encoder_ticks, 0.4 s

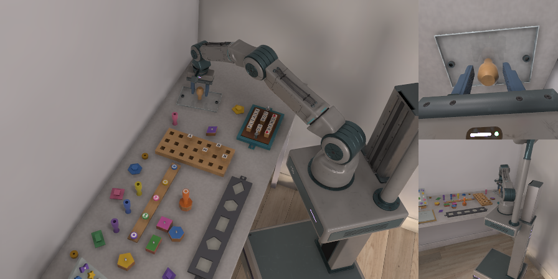R joints 56 67 -10 56 11 58 -129, 394 -592 46, 0 0 -100, 90 -44 0, 50. Torso joints 576. Base. Camera 771 822 1413, -19 -63 -75, -97 24 5
2686,2809,1934,2680,2170,2714,577,50,576,0,0,2048

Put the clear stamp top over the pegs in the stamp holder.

2686,2810,1934,2679,2169,2715,577,0,576,0,0,2048
